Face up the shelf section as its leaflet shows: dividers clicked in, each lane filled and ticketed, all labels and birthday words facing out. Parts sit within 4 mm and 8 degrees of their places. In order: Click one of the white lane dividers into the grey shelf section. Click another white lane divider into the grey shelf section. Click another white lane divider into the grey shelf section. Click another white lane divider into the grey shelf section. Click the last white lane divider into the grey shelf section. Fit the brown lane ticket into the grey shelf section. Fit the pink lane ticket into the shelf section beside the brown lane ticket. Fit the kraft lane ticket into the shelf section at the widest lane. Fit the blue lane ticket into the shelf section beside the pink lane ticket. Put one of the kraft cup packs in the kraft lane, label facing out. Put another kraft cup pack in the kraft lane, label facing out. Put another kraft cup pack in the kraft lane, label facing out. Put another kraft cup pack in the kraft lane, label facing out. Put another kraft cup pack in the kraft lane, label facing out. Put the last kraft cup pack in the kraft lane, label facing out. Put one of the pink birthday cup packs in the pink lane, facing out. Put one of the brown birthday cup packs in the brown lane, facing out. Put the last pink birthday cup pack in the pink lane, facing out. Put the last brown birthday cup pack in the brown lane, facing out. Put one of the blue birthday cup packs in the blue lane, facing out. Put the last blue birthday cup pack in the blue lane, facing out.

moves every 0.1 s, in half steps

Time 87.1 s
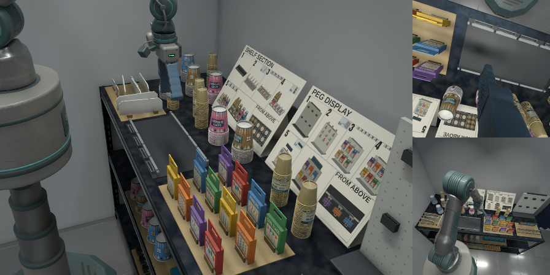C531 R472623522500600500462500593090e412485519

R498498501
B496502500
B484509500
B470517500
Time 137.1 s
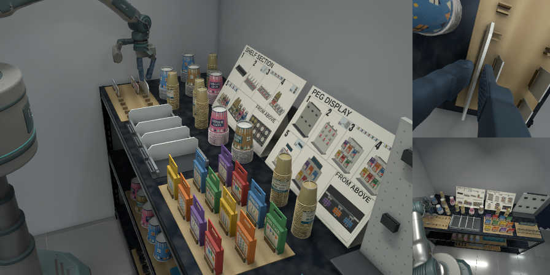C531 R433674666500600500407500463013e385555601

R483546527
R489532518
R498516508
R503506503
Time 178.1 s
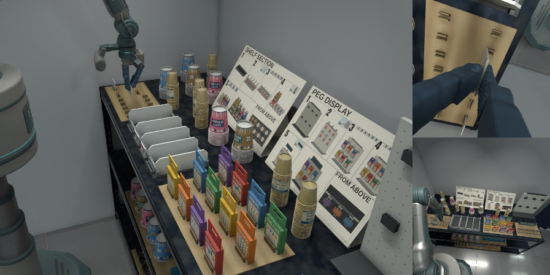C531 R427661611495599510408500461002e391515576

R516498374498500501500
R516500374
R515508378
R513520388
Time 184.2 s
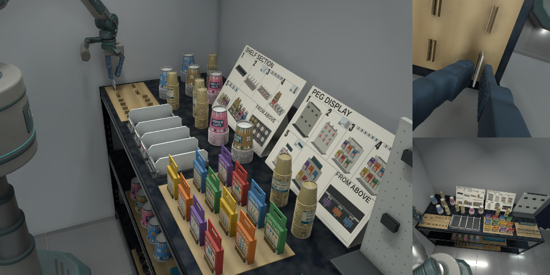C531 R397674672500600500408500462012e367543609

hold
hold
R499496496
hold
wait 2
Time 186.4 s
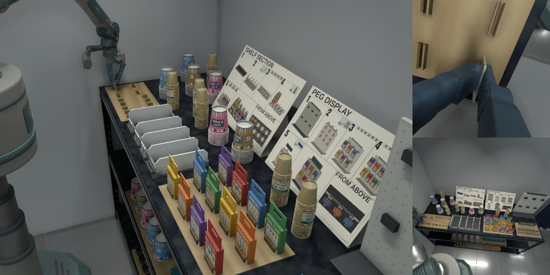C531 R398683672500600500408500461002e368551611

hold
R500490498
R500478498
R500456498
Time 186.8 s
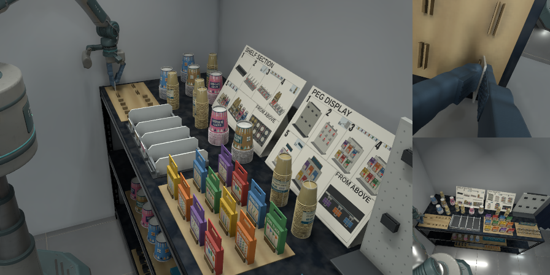C531 R398681672500600500408500461002e368550611

R499434498
R499428498
R499440498
R499464496
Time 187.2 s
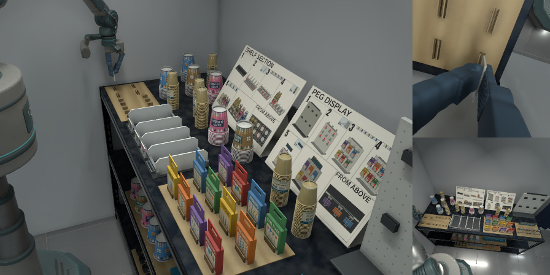C531 R398669672501600500408501461002e367540608

R499484498
R499494498
hold
hold
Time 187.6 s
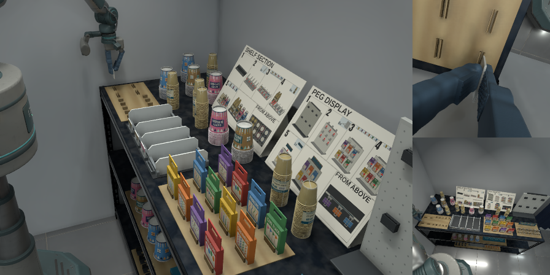C531 R398667672500600500408500461002e366539608

R504486484
R510478465
R524478436
R532488411
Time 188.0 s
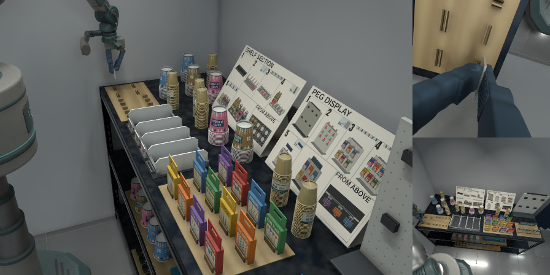C531 R401664664501600500408501461002e368533605

R541496390
R543498381
R544496375498500501500
R544496375
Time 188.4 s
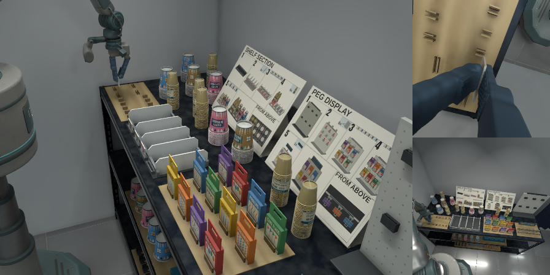C531 R410664640500600500408500461002e376523595

R544496375
R544498377
R544498377
R544496377
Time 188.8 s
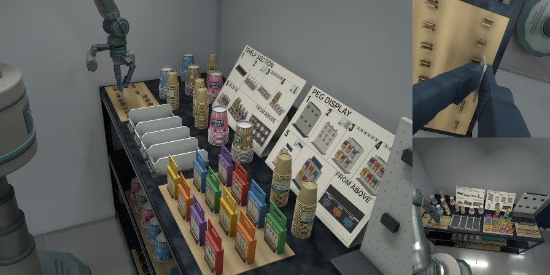C531 R419664615500600500408500461002e385517584

R544496375
R546496377
R546498377498500501500
R546498377
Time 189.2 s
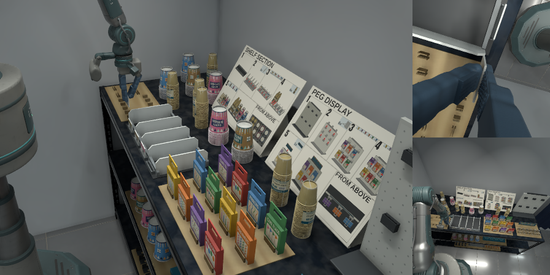C531 R429664590499600500408499461002e394513570

R546498375
R546498375
R546498377500502500500
R544498377
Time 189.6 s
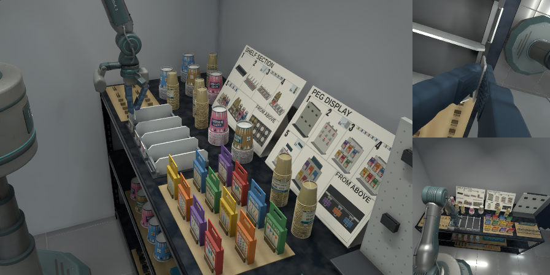C531 R438664565499600501408499461002e403512554

R546498377
R546498377
R546498377
R546498377496500501500
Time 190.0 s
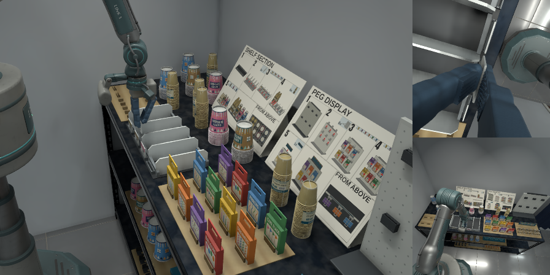C531 R447664540499600501408499461002e409512536

R546498377
R545498381
R540500394
R534506411
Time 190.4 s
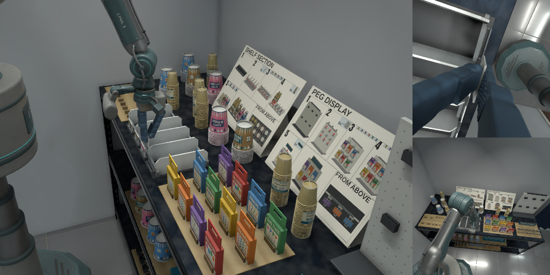C531 R456665517498600500408498461002e412515520

R522526442498500500500
R513544470
R504548491
R500536500
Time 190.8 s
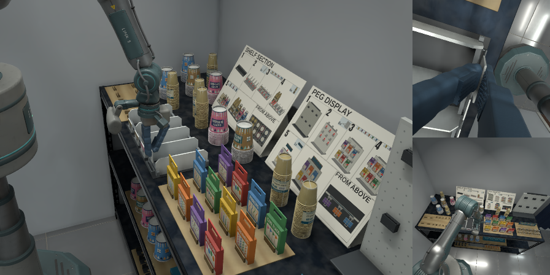C531 R459673510498600499408497461002e416522515

R498518501
hold
hold
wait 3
R497496503
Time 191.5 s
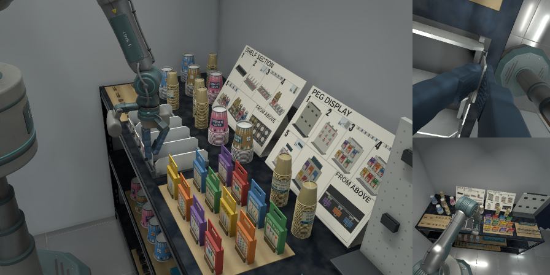C531 R458675510498600499408498461002e417524515

R497496505
hold
hold
hold
R496512499
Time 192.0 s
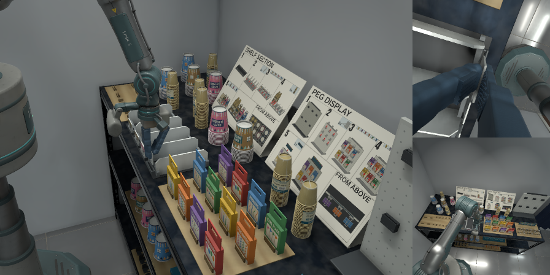C531 R458675511498600499408498461002e417524515

R494526501500502498500
R494532501
R496524501
R498516501
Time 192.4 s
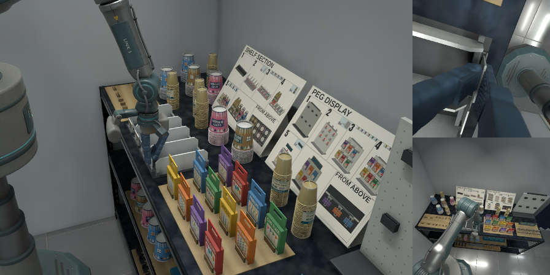C531 R458680511498600499407498462002e419529515

R498512501
R498508501
R498506500
hold
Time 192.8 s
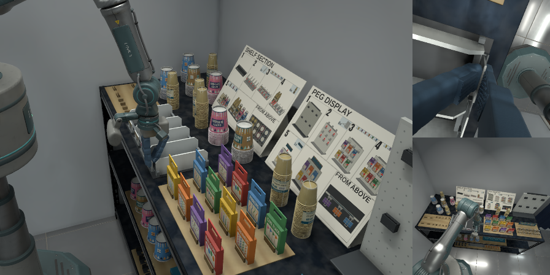C531 R458683511499600499407498462002e420531515

hold
hold
R498498501500500500510
R498498501500500500506
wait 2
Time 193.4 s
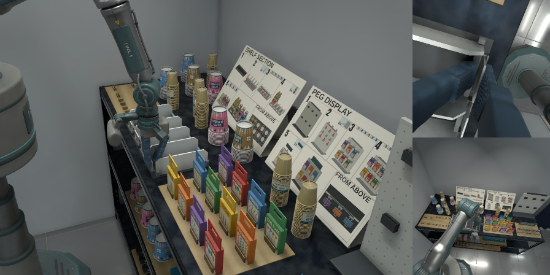C531 R458683511499600499407499462014e420531515

R496498501
hold
R496488501
R496472499
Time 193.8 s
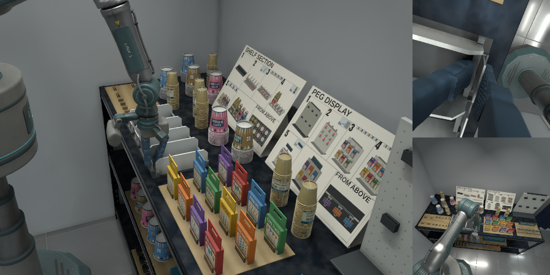C531 R458683511499600499407498462012e420530515

R498446500
R502416499
R520394501498496501540
R549386500497492503500
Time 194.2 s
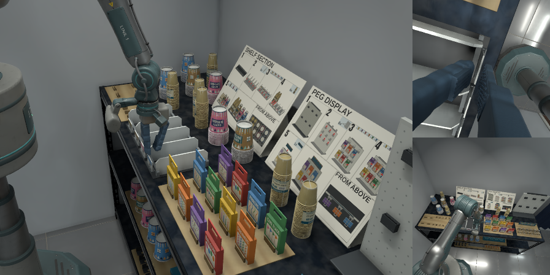C531 R459668510499600499408498461014e415519515

R582388499499488506500
R612392498499484506500
R628408498496480507500
R632436497496480507500
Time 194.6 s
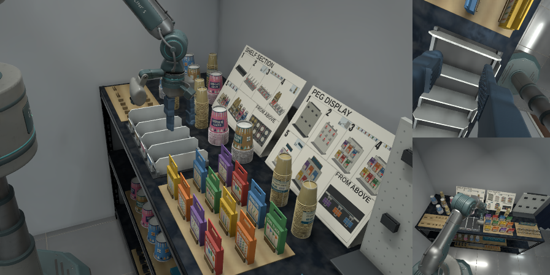C531 R480646510495600497413494452052e413517516

R628466498497480505500
R622488496497482503500
R599498499497484503500
R566500499498490501500
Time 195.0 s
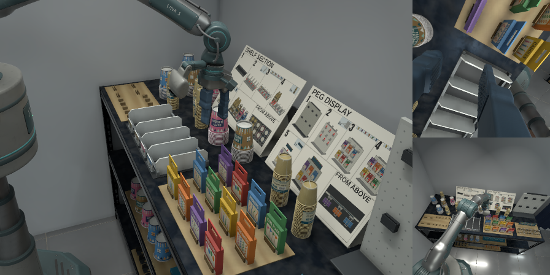C531 R504642509490599494420489441052e423538517

R535498500498494500500
R512498501
hold
hold
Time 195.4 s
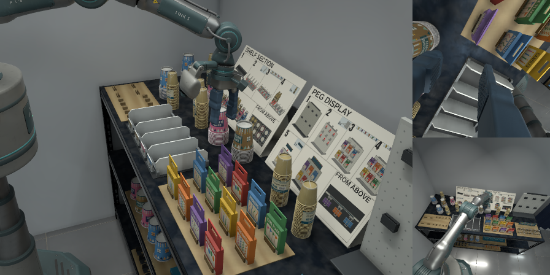C531 R509642509490599494422488439052e425545517

hold
B501497500
B506489500
B512477500
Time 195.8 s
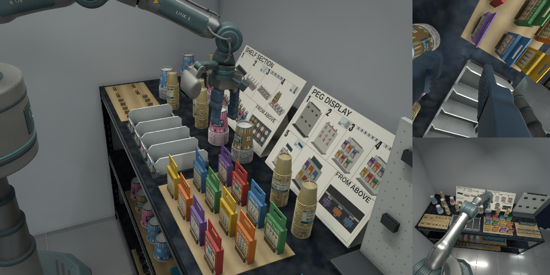C531 R511642508491599493421489439052e427545516

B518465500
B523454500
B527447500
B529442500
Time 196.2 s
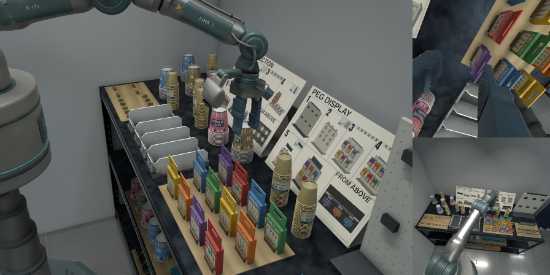C531 R528643493491599493421489439052e441545504

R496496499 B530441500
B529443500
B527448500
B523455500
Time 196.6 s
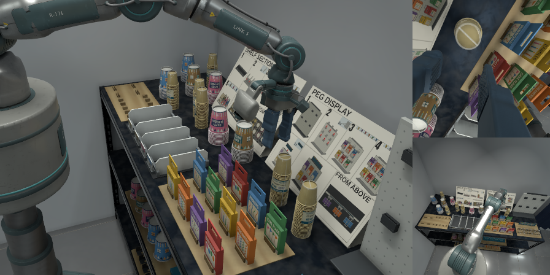C531 R547643477490599494421489439052e461545487

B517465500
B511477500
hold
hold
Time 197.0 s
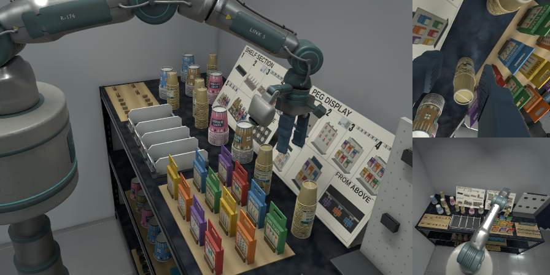C531 R554642471490599494421489439052e469544479

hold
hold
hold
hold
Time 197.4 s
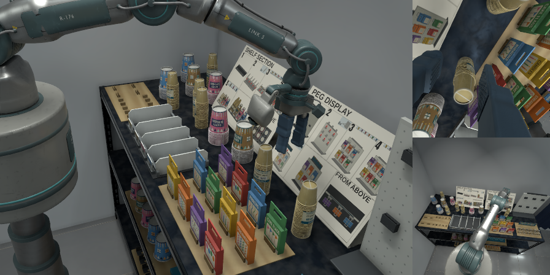C531 R553643471490599494421489439052e469545479

hold
hold
R483496510
R470498522
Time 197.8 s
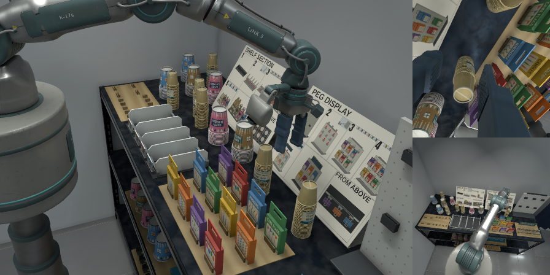C531 R552643472491599494422489439052e469544480

R449496541
R436498552
R439502547
R458510531
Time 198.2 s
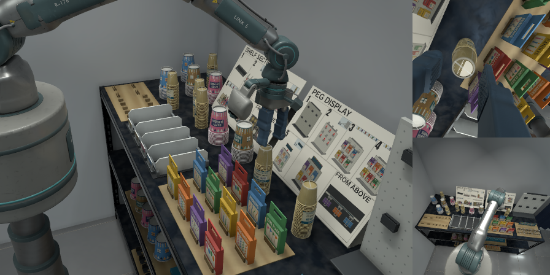C531 R541643481491599493421489439052e465531484

R478508513500500500500
hold
hold
hold
R498506501
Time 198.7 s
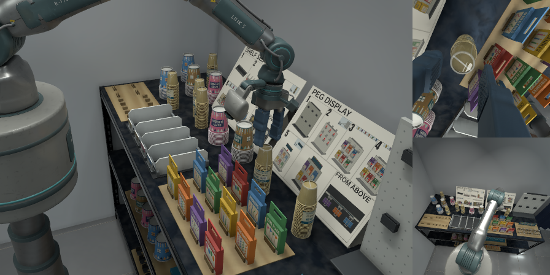C531 R540644482491599493421489439052e464529485

R500518502
R500536502
R500548502
R498548501
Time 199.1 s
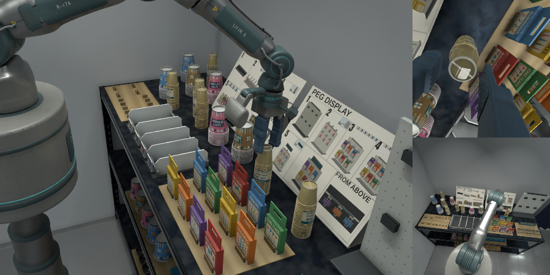C531 R540651482491599493421488439052e466534486

R498534501
R499518504
R501508504
hold
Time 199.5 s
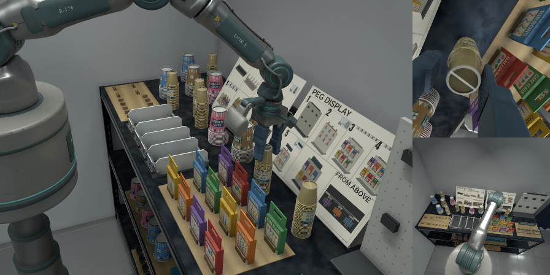C531 R541657483491599493421489439052e467538486

hold
hold
R498496501500502500488
hold
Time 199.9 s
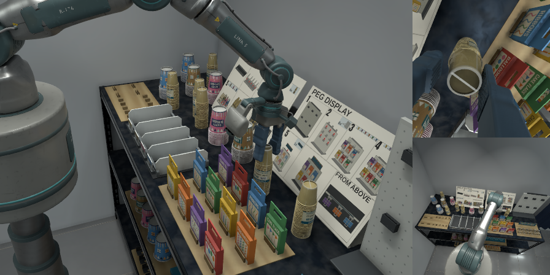C531 R541657483491599493421489440044e467539486

hold
hold
R496490501
R496478501
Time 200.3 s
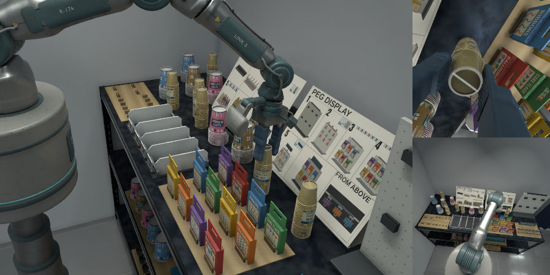C531 R541656483491599493421489440042e467538486

R496456501
R496434501
R498428501
R498440500
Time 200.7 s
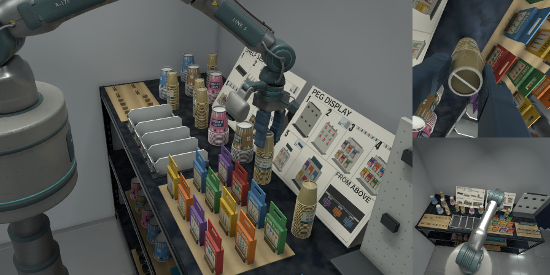C531 R541644483491599493421489440042e465531486

R498464500
R498482500
hold
hold
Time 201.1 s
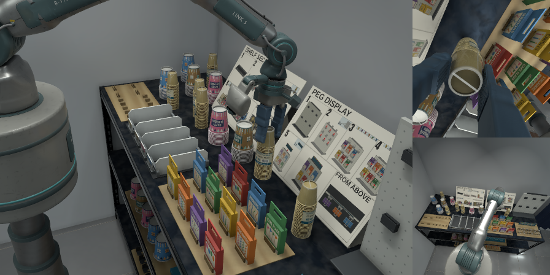C531 R541642483491599493421489440042e464529486

R496482501
R495462505
R488428514498502500500
R475404529498504500500
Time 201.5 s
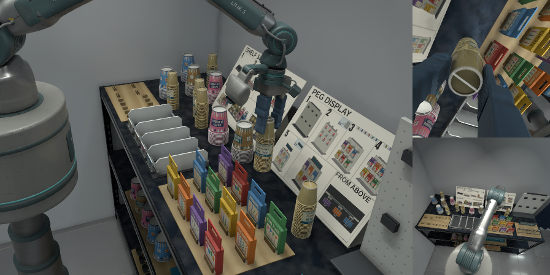C531 R540632484491599493420488441042e462525486

R454396555500510500500
R434408579500514500500
R421438596500518500500
R416466603500518500500
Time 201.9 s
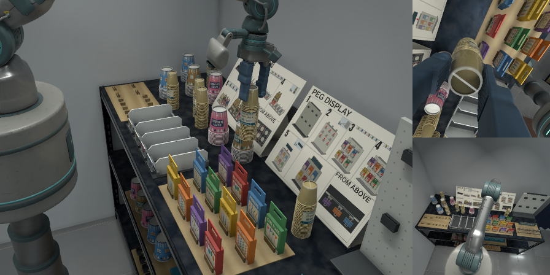C531 R527617501491599494415489449042e450508493

R415488607501520502500
R415494607501520502500
R413498607501520502500
R411498606500520500500
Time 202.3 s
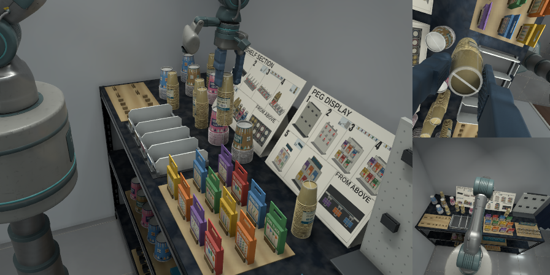C531 R510616522490599495408489461042e441499502

R412498608500520500500
R412498608502518500500
R413500607501518502500
R415500605502520500500
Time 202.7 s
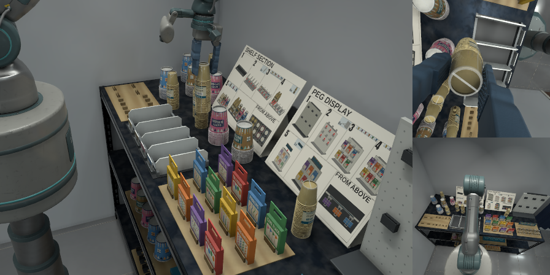C531 R493616544489599496404489474042e432495512

R415502605502520500500
R415506605502520500500
R413530605501520502500
R415556605501520502500
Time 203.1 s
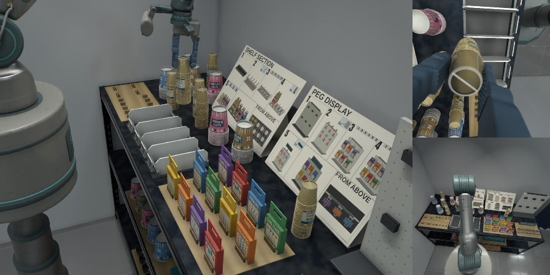C531 R476620566489599497401489488042e424494522

R421580598502518500500
R428588587502516500500
R446574563504512501500
R466548539504508501500
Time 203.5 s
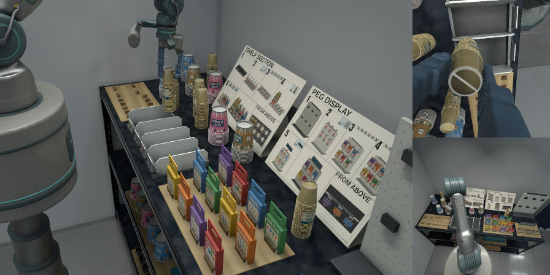C531 R463636582489599498401489498042e423502536

R484522517
hold
hold
hold
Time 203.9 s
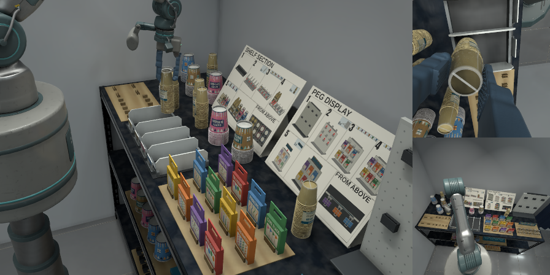C531 R462638584488599499401488499042e423504538

hold
hold
R501498494
hold
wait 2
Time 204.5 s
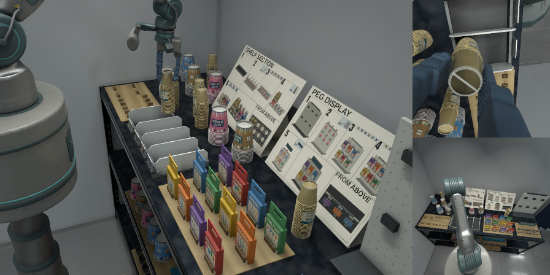C531 R462638583488599500401488499042e424504537

R504498501
R507500504
R506506501
R500512498
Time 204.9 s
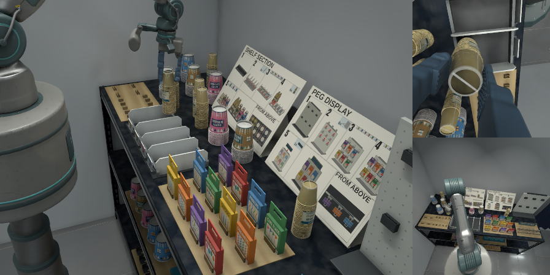C531 R464639584488599499401488499042e424505538

R499524498
R499530498
R499522498
R499506498
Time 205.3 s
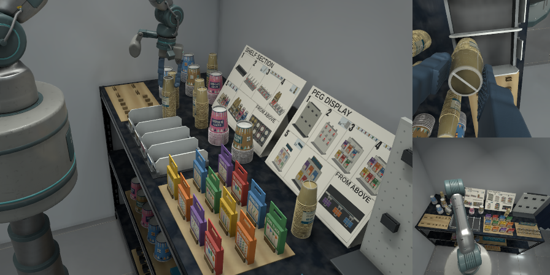C531 R464644584488599499401488499042e426508540

hold
hold
hold
hold
R500514498
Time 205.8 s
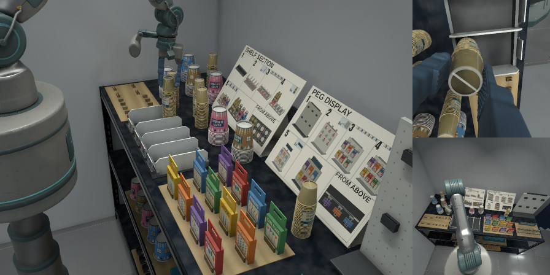C531 R463644584488599500401488499042e426508540

R500532498502498500500
R500542498
R499540496
R501532496
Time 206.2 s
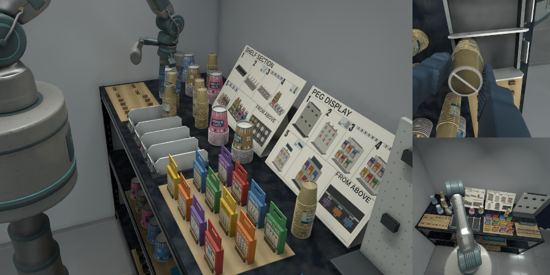C531 R464652585488599500401488498042e429513542

R503526495
R503516495
R501510496
hold
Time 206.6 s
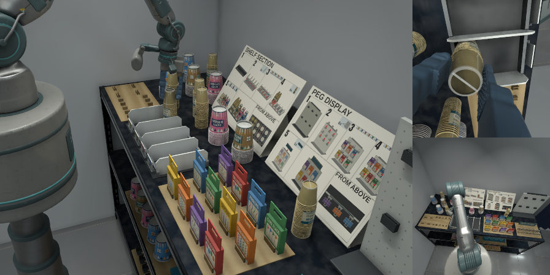C531 R465656584488599500401488498042e431516543

hold
R499500498500500500505
hold
hold
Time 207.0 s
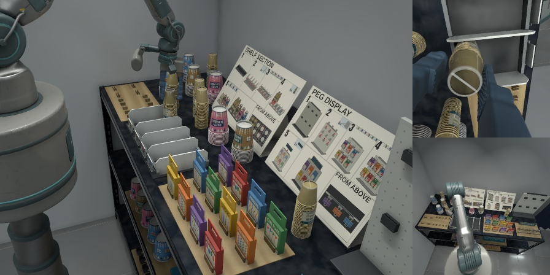C531 R464657584488599500401488498047e431516544

hold
R499488498
R499472498
R500446500
